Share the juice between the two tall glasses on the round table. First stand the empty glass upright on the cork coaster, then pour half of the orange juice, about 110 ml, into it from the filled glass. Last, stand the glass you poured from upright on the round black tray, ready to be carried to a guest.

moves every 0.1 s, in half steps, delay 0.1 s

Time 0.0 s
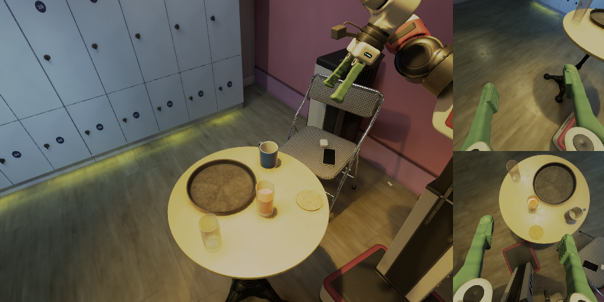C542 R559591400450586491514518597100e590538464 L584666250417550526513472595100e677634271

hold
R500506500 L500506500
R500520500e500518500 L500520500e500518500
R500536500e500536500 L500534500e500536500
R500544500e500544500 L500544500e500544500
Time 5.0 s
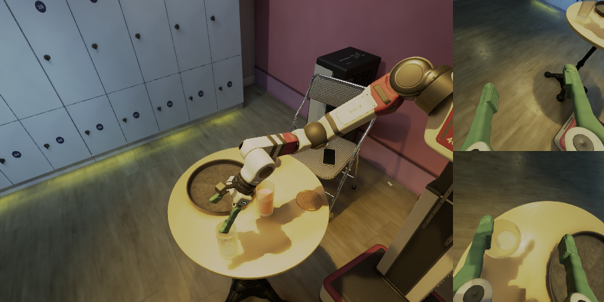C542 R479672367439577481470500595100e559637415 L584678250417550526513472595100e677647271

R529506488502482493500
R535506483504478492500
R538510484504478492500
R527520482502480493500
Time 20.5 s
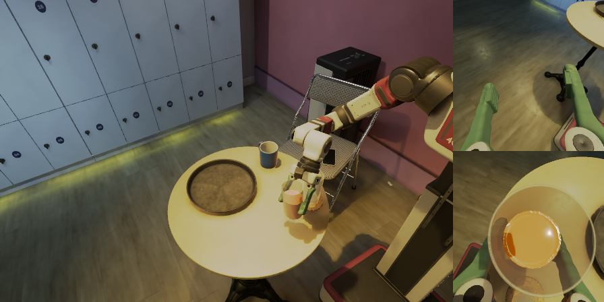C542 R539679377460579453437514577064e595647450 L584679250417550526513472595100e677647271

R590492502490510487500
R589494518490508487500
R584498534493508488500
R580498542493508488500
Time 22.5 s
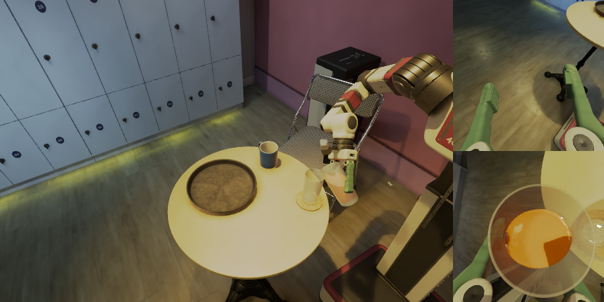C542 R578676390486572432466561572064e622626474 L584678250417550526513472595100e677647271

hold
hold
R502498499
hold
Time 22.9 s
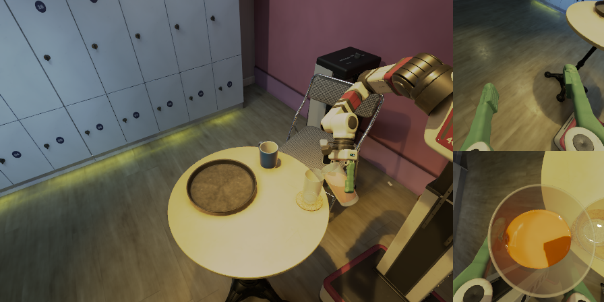C542 R578676390486572432466561572064e622626474 L584678250417550526513472595100e677647271

hold
hold
hold
hold
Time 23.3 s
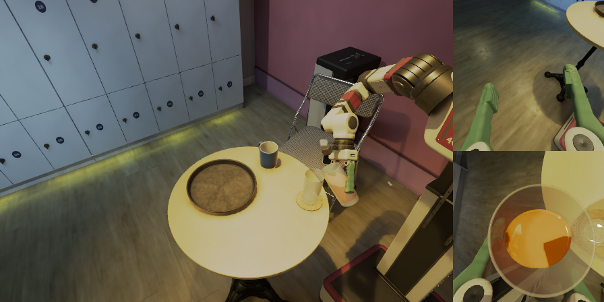C542 R579676390486572432466561572064e622626474 L584678250417550526513472595100e677647271

R501496502499500498500
R500494503493500490500
R498492504487500483500
R494492505481500479500
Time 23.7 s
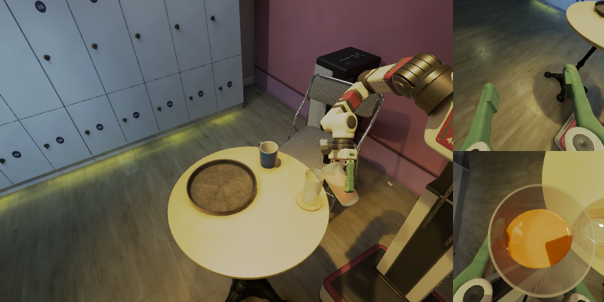C542 R579676390489571430468564570064e622626474 L584678250417550526513472595100e677647271

R494490505480500480500
R497488502480500480500
R502488499481500479500
R503488498481500479500
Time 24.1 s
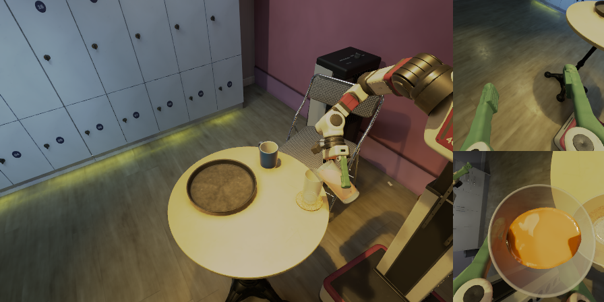C542 R577674391500561421479578560064e622628473 L584678250417550526513472595100e677647271

R503488498483500481500
R502492499487500487500
R502494499494502492500
R502494499496500495500
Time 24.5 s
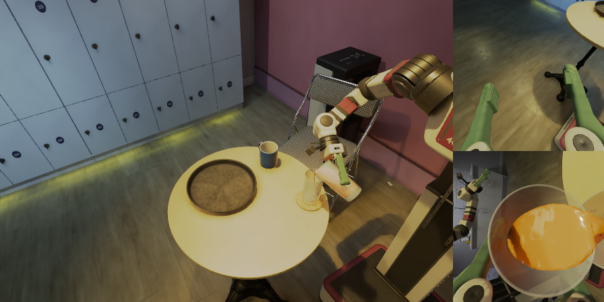C542 R578672391507550414491587549064e622631470 L584678250417550526513472595100e677647271

R502496499496500495500
R500496500496500495500
R501494502496500495500
R501496502496500495500
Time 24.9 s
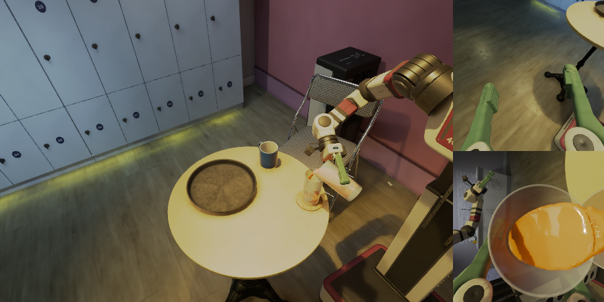C542 R578671390509547412494588547064e622632470 L584678250417550526513472595100e677647271

R500496500495500496500
R500494500495500496500
R502494499496500495500
R500496500496500495500
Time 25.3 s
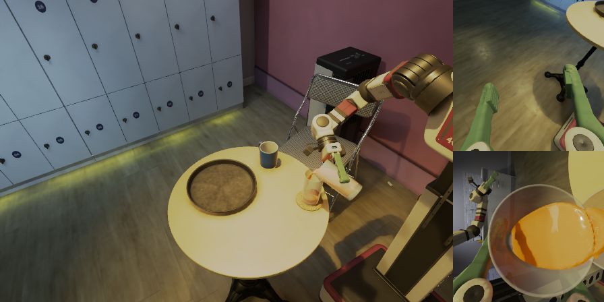C542 R578671391511544411497590544064e622633469 L584678250417550526513472595100e677647271

R500496500495500494500
R500494500495500494500
R500494500496500495500
R500496503496500495500
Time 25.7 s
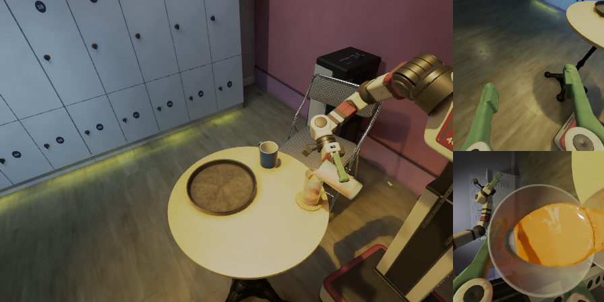C542 R578670390512540409501591541064e622634469 L584678250417550526513472595100e677647271

R498494504495500496500
R497494502495500496500
R497496502
R498502504509500508500
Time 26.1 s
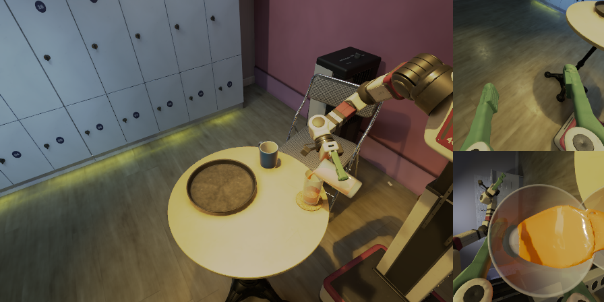C542 R577669391514537408504593538064e621634468 L584678250417550526513472595100e677647271

R500510503521500521500
R498514501523500527500
R498514501523500527500
R500512503523500527500
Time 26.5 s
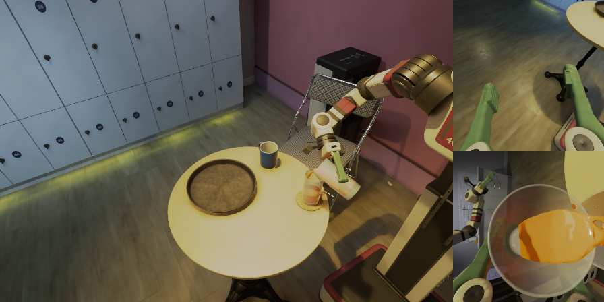C542 R577671391508549413492587549064e621630471 L584678250417550526513472595100e677647271

R500510503523500527500
R503510500520500523500
R506508495517500519500
R508508494516500518500
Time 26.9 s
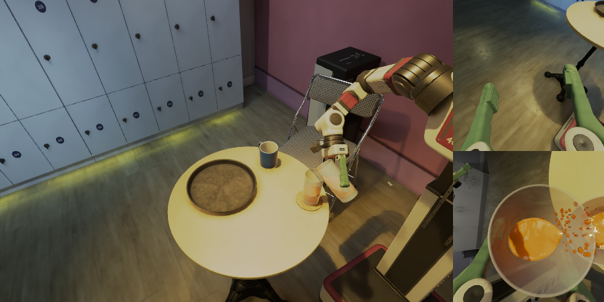C542 R577674392496564423476574563064e621626474 L584678250417550526513472595100e677647271

R506506495515500516500
R503502498509500508500
hold
hold
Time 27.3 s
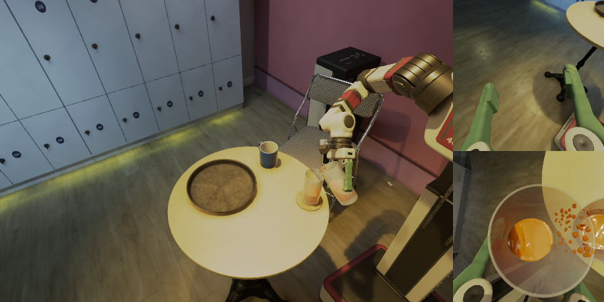C542 R578676391488571430468564570064e621625474 L584678250417550526513472595100e677647271

hold
hold
hold
hold
